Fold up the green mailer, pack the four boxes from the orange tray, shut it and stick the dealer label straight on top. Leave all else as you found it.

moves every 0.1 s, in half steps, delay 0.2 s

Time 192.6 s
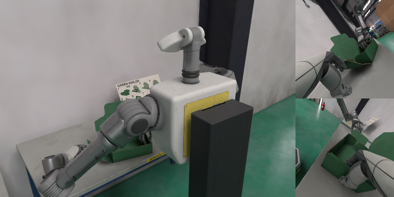C523 R493721598500600500408500461005t517538634i525559635m507559635r488558631e574606609 L405713548527581552463559428054t513484634i524414635m506414635r489413631e413659432

Rt499516495 L530462535500520500500t500501499
Rt499516495 L536464532499522502500t500501499
Rt499516495r500497498 L540464530500524500500t500501500i501499500
Rt499516494 L543470530500526500500
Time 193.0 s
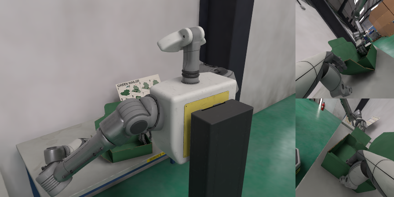C523 R493721598500600500408500461005t517538634i525559635m507559635r489558631e574606609 L410706555534581548454559433054t513484634i524414635m506414635r489413631e410656439

Rt499516494 L543476532501528498500i500498500m500499500r500499500
Rt499516494r500498499 L544482535501530498500t500501500
Rt499516494 L546484536501530498500
Rt499516494 L546488536500530500500i500498500
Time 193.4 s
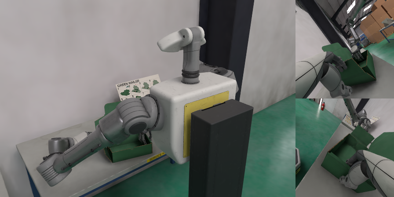C523 R493721598500600500408500461005t517538634i525559635m507559635r489558631e574606609 L419700561542580542443559444056t513485634i525414635m506413635r489413631e407653449

Rt499516494 L549492536500530500500
Rt499516495 L549500538500528500500
Rt499516495 L551508539499526502500
Rt499516495 L547516537499524502500
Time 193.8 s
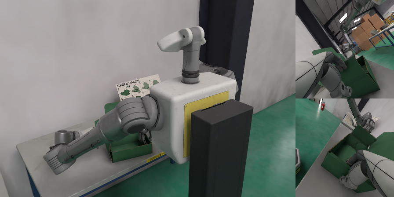C523 R493721598500600500408500461005t517538634i525559635m507559635r489558631e574606609 L428699569551580532432560457057t513486634i525413635m506413635r489412631e407652464

Rt499516494 L543520532498524503500t500501500i501497500m500498500r500498500
Rt499516494m499497499 L534522524498518506500i501497501
Rt499516494 L526524514496510510500i500496501
Rt499516494 L520528506496502514500t500503500i500495501m500498501r500498500
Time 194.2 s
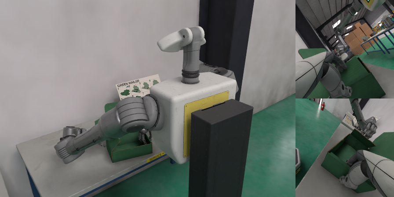C523 R493721598500600500408500461005t517538634i525559635m507559635r489558631e574606609 L437703576555581522425559469058t513486634i525412635m506412635r489411631e413652481

Rt499516494 L515532502493500519500t500501500i500498500m500500501r500501500
Rt499515494 L512532500490500527500i500501500r500501500
Rt499516494 L509528501490500531500t500499500i500503499r500501500
Rt499516495 L506518499492500523500m500501500
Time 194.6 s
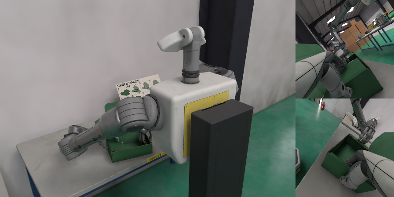C523 R493721598500600500408500461005t517538634i525559635m506559635r489558631e574606609 L440709577547587518419550469063t512488634i525408636m506410635r489410631e415652486

Rt499515495 Li500502500m500501500
Rt498515495
Rt498516494 L501498498m500501500
Rt498516494 L501500498499500502500t500498500i500502500r500502500
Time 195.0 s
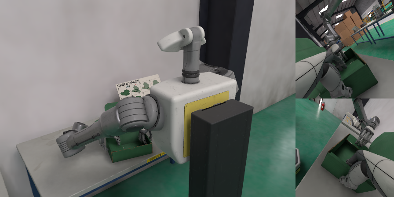C523 R493721598500600500408500461005t517538634i525559635m506559635r489558631e574606609 L441713577535593513413537467060t512487634i525411635m506411635r489411631e413649486

Rt498516495 L502504501496500510500t500496500r500505500
Rt498515495 L502510504494502517500t500492500i499504500m500502500r500505500
Rt498515495 L502512504492502521500t500493500
Rt498516494 L501510503493500519500t500494499i499504499m500504499r500503500
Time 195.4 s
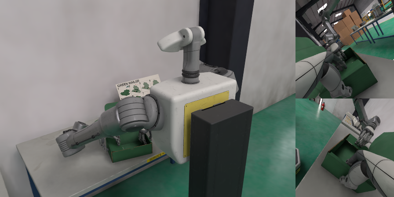C523 R493721598500600500408500461005t517538634i525559635m506559635r489558631e574606609 L441713577531594512412533467057t513485634i525412636m506411635r489414631e413648487

Rt498516494 L500508500495500518500t500495499i500505499m500504499r500504500
Rt498516494 L499510497495500516500t500495499i500505499m500504499r500504500
Rt498515494 L498508496495500516500t499496500i500505500m500504500
Rt498515495 L498508496496500514500t499497500m500504500r500501500
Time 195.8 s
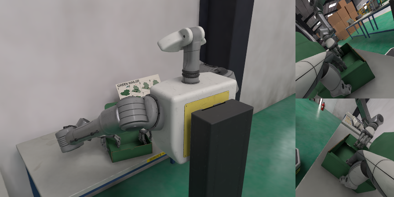C523 R493721598500600500408500461005t517538634i525559636m506559635r489558631e574606609 L440716578519598507408520466049t514479633i525415635m506414635r489418631e411644489

Rt498515495 L498506496496500514500t499497500i500505500r500501500
Rt498515495 L497506498494500513500t500496500m500503500
Rt498515495 L497506498495500511500t500496500i500504500m500503500
Rt498515495 L499506497496500510500t500497500i499504500m500503500r500501500
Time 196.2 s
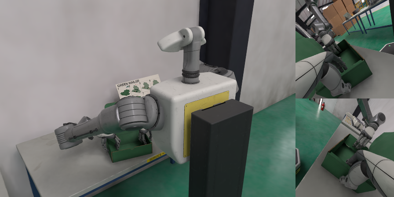C523 R493721598500600500408500461005t517538634i525559636m506559635r489558631e574606609 L439718578509600504407510466042t514476633i525418635m506417635r489420631e410642491

Rt498515495 L498506496498500511500t500497500i499505500m500503500
Rt497515495 L498504496496500510500t500497499m500503500
Rt497515495 L495504497500500504500t500497499i500504499m500503500r500501500
Rt497515495 L493504496502500497500t500497499i500504499m500503500
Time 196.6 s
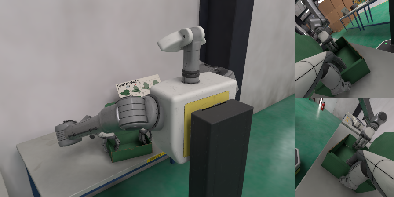C523 R493721598500600500408500461005t517538634i525559636m506559635r489558631e574606609 L438719577502600501406502466034t515472633i524422635m506421635r489421631e410640492

Rt497515495 L492506495503500492500t499498500
Rt497515495r500499499 L492504495503500492500t499499500i500503500m500502500r500501500
Rt497515495 L493502496503500492500t499499500i500504500m500502500
Rt497515495 L496500495503500495500t500497500i500505500m500503500r500501500
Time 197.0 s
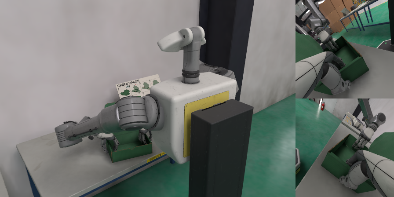C523 R493721598500600500408500461005t517538634i525560636m506559635r489558631e574606609 L437720577505600502406505466029t516469633i525424635m506423635r489421631e410640492

Rt497515495 L499500497502500497500t500496499i500506499r500501500
Rt497515495 Lt500494499i499506499m500504499r500501500
Rt497514495i499492497m500496498 Lt500494499i499507499m500505499r500501500
Rt497514495 Lt500494499i499508499r500502500
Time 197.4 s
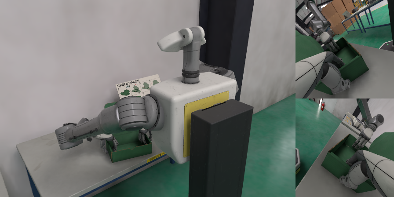C523 R493721598500600500408500461005t517539634i525560636m506560635r489559630e574606609 L436721577508600503406509466025t516466632i525425635m506424635r489423631e411642491

Rt497514495 Lt500494498i499509498m500505499
Rt496514495r500499500 Lt500492498i499510498m500506499r500502500
Rt496514495 Lt500491498r500502500
Rt496514495m500495498 Lt500490497i499511497
Rt496514495r500498499 Lt500489496m500506498r500502500
Rt496514495 Lt500487496i499513497m500508498r500502500
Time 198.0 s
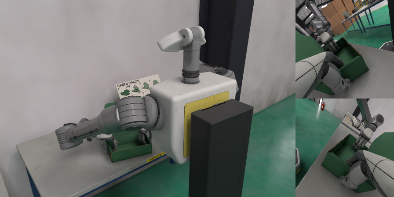C523 R493721598500600500408500461005t517539634i526560636m506560635r489559631e574606609 L437720577508600503406509466021t516463632i524427635m507426635r489425631e411642491

Rt496514495 Lt500486495r500503499
Rt496514495 Lt500485495i499513497
Rt496514495 Lt501483494i499513496
Rt496514495 Lt501482494i499514496r500502500
Rt496514495 Lt501481493m499508497
Rt496514495 L501498498t501480492i498515495
Rt496514495r500499500 L503496499t501479492m499509497r500503499
Rt496514495 L504494500t501477491i498517495m500510497
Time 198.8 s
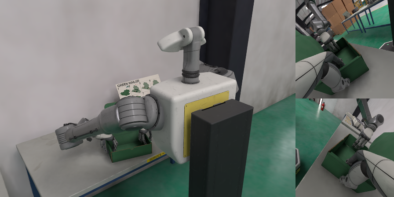C523 R493721598500600500408500461005t517539634i526560636m506560635r489559631e574606609 L436720577508600503406509466019t517463633i525428635m507427635r489428631e411642491

Rt496514495 Lt502476490
Rt496514495r500498499 L504494500t502474489i499517495m500510497
Rt496515495 L504494500t502476491i499516495m500509497
Rt496515495i498492497 L504494500t501481493i499513496m500507497r500501500
